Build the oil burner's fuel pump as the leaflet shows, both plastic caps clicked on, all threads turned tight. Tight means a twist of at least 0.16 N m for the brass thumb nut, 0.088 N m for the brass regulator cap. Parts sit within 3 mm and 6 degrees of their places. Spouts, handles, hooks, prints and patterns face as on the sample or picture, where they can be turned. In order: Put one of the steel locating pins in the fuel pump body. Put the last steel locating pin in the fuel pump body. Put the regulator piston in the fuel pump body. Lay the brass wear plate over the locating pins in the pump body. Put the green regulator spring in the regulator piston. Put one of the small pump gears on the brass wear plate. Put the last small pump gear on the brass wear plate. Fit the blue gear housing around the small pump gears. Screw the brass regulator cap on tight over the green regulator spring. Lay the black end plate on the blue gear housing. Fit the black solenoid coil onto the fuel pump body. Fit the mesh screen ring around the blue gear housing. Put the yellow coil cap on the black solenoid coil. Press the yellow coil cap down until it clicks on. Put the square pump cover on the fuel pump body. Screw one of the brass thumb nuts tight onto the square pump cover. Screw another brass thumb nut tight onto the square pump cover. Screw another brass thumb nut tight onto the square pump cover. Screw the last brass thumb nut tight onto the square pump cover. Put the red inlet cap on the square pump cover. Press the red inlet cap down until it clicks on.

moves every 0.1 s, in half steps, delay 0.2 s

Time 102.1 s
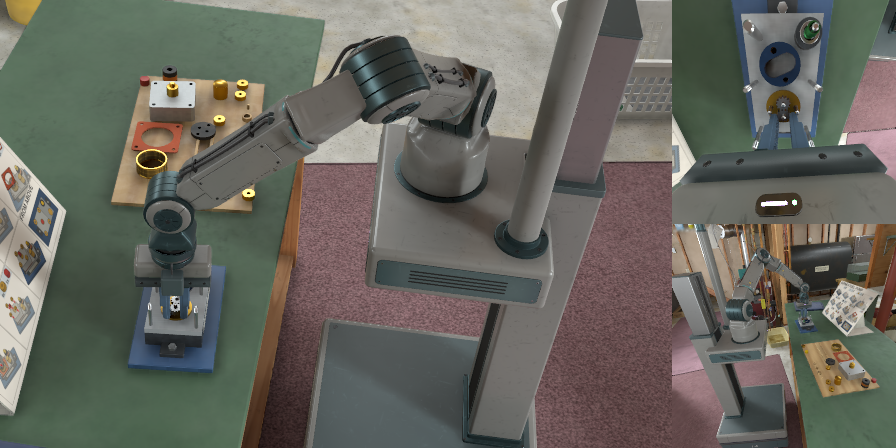C543 R458809520500600501599500511015e528699528

R500502500
hold
hold
hold
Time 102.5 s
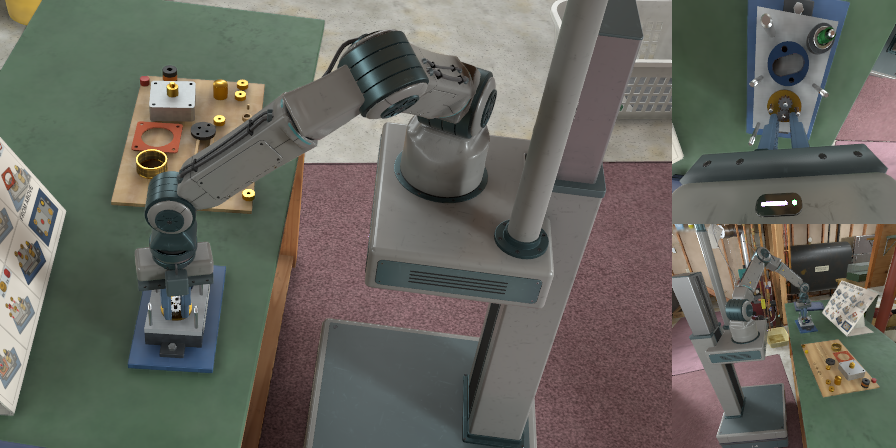C543 R458809520500600501597500523015e527698529

R500502500498502501506
R500500500500504500500
R501490502
R500478500
R500460500
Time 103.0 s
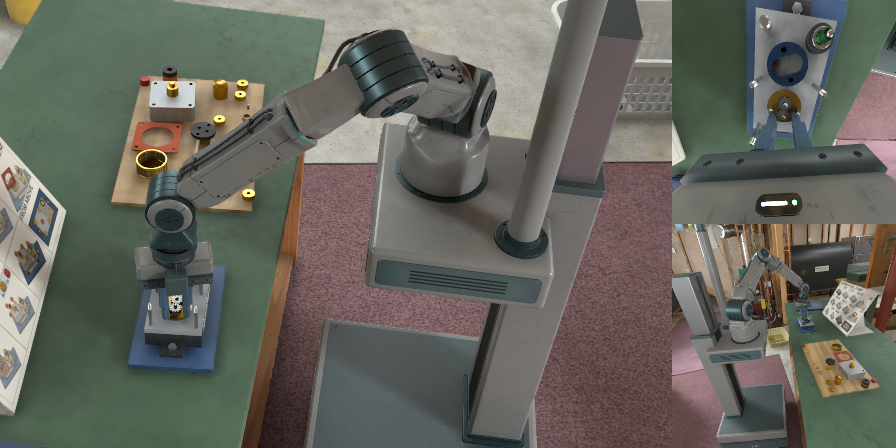C543 R458809520500600501598500522021e527698529

R501446502e524472513
R500446511498504501500e524472515
R500458523500510500540e516474515
R496472548500518500540e506474521
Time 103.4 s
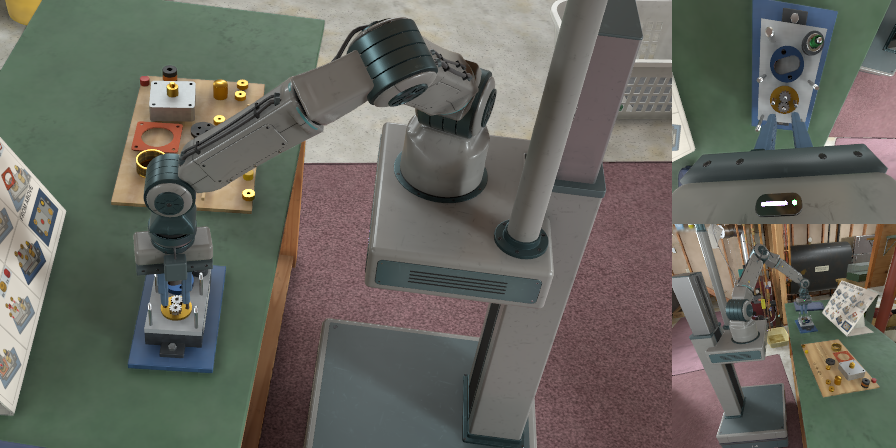C543 R458800520500600501598500521021e530694531

R494484566500522500540
R494496570500520500540
R496504559500518500540
R497512539502512499517
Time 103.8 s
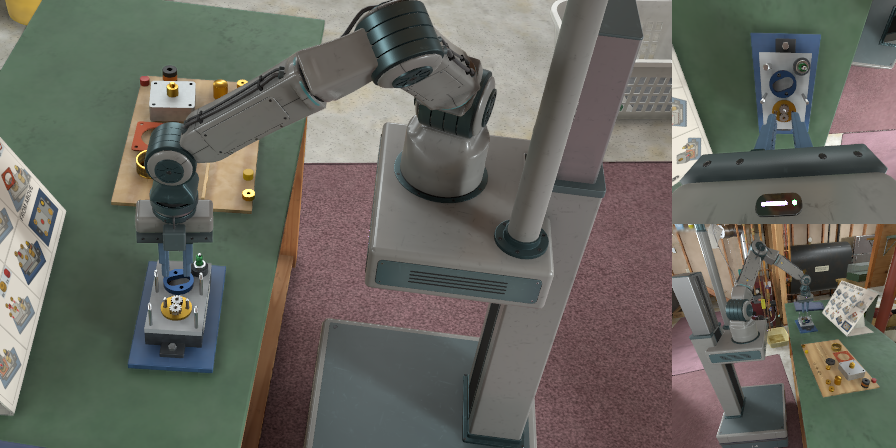C543 R457794530499600500600501509030e531689535

R497514522502508499500
R498512511
R499508504500502500500
hold
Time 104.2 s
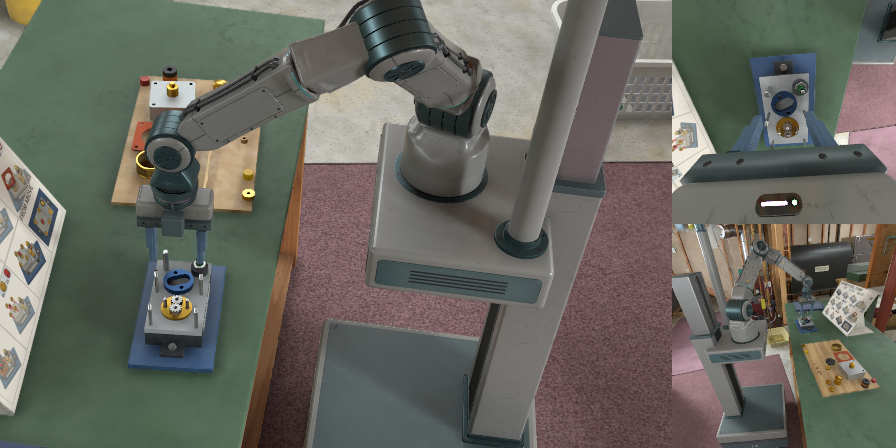C543 R456796538500600501600500501062e529688537

hold
hold
R500514500498500501500
R502530499
R500550500
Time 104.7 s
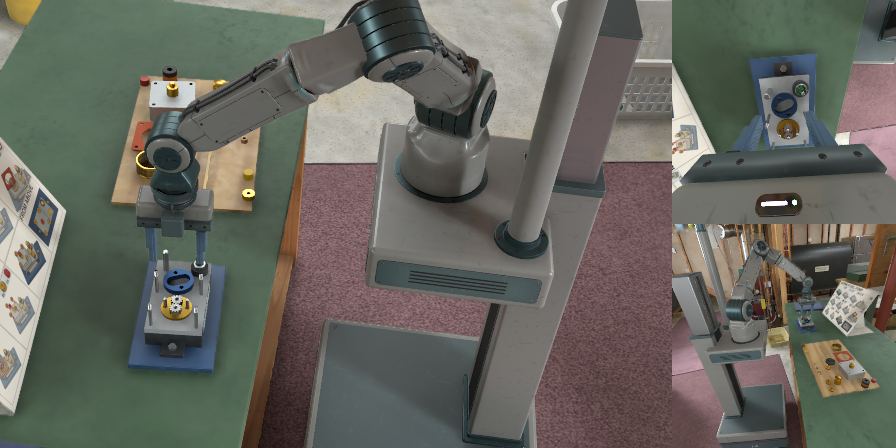C543 R456797538500600501600500501062e529689537

R500560500
R500554500
R501538502
R500522500
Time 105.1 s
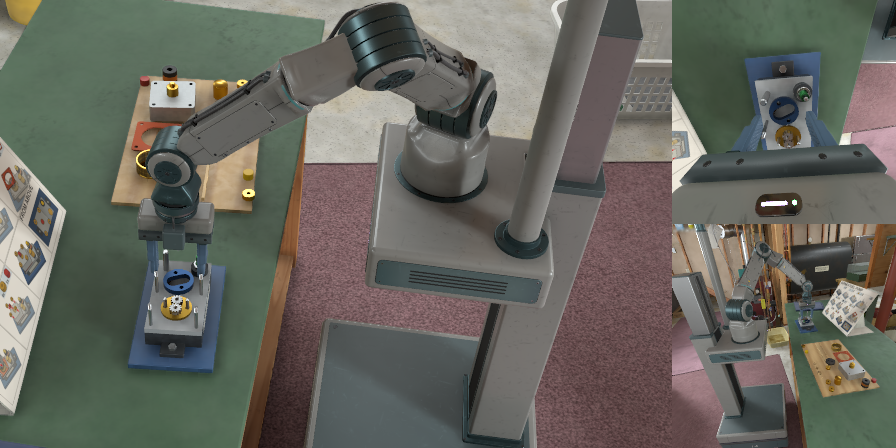C543 R456805538500600500600500501062e526692535

R500514500
hold
hold
hold
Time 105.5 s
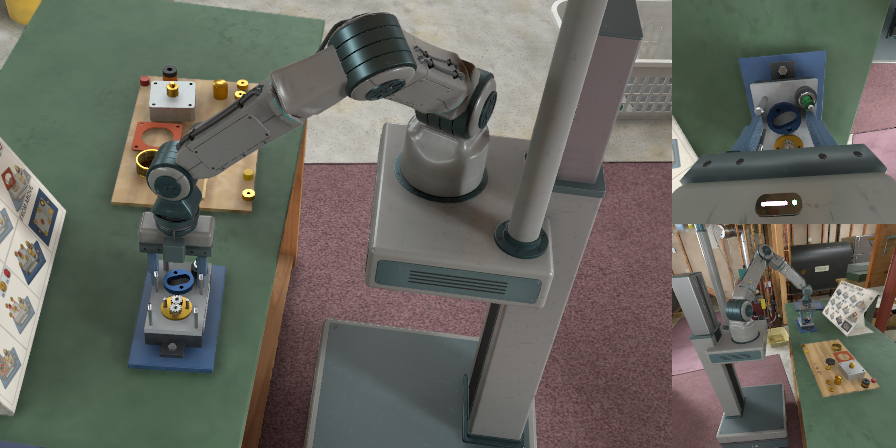C543 R457811538500600500600500501062e523695534

R501502502499500498497
hold
R500502500500500500500
R500500500500500500497
hold
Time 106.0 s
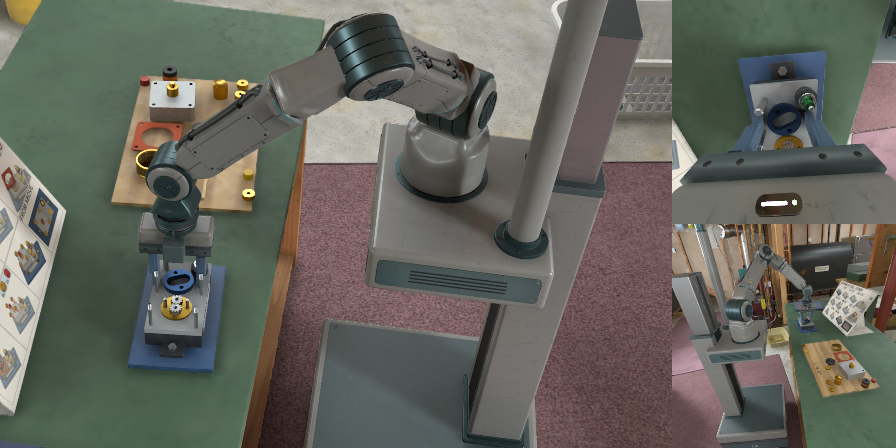C543 R457811538500600500600500501059e523695534

R498502501500500500497
hold
R500502500500500500497
hold
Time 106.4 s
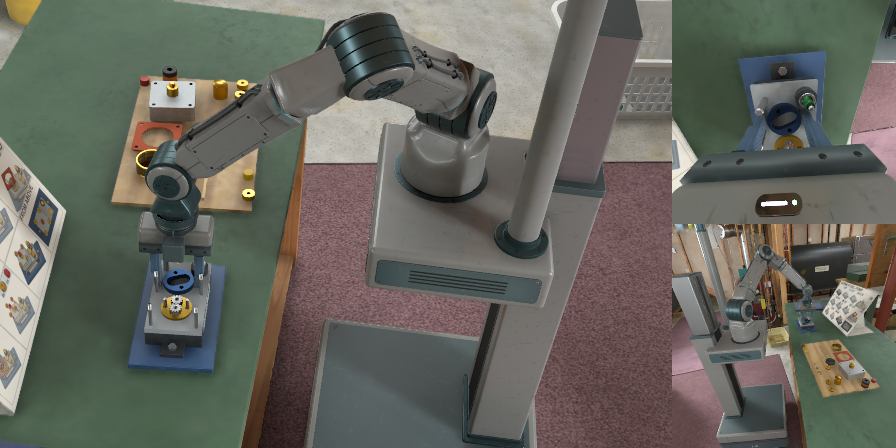C543 R456810538500600500600500501053e523695534

R501502502500500500497
hold
R500502500500500500497
hold
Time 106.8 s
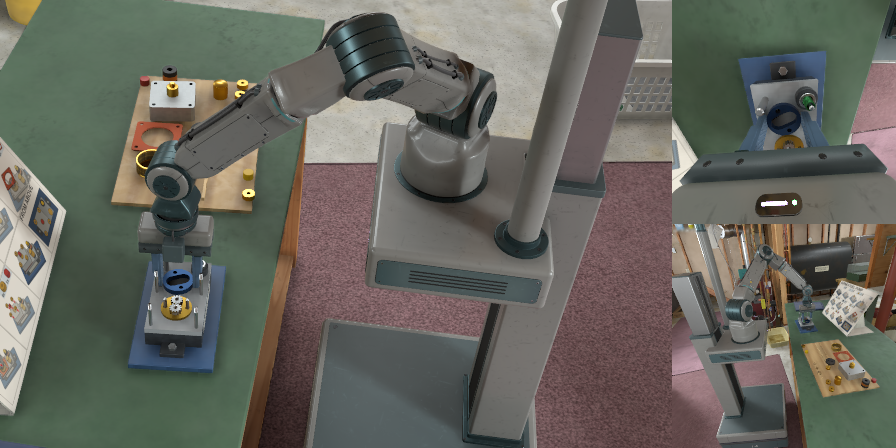C543 R456810538500600500600500501048e523695534

R500502500500500500497
R500496500
R500484500
R500462500e523480504
R502442499
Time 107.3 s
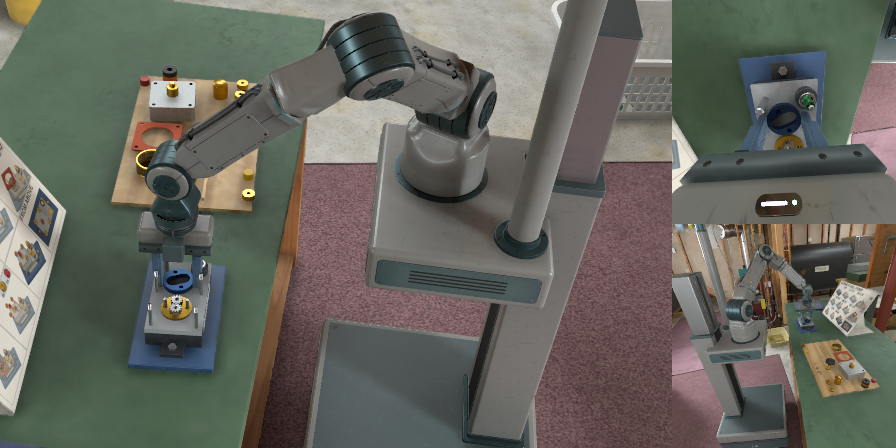C543 R456810538500600500600500501048e523695534

R502438499500496500500
R499450498500486500500
R500466494500476500500
R502480487500468500500
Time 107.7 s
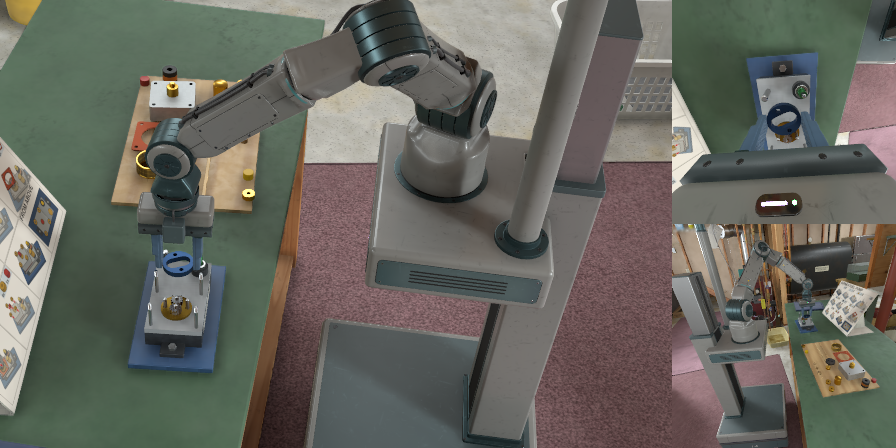C543 R457799538500600500600500503048e528690536

R502488482500464500500
R501492478500462500500
R501494478500460500500
R503496478500460500500
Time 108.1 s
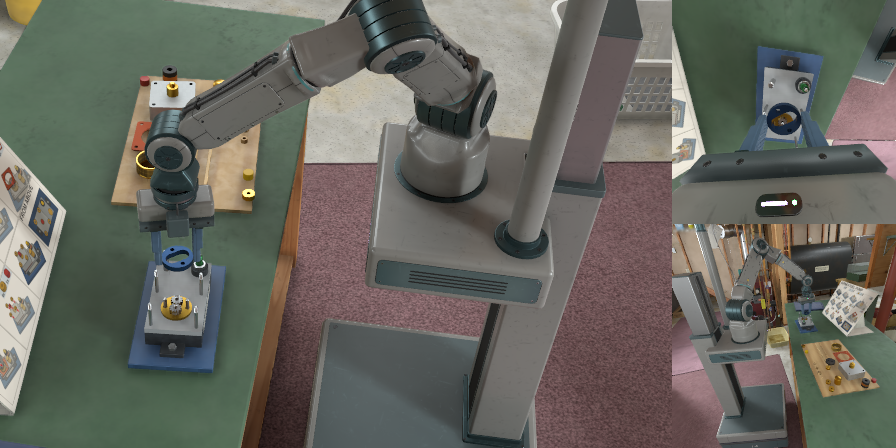C543 R457794535500600500597500525048e529687539

R503502478500462500500
R502504476498462501500
R503508478498462501500
R503510480500460500500e499502498
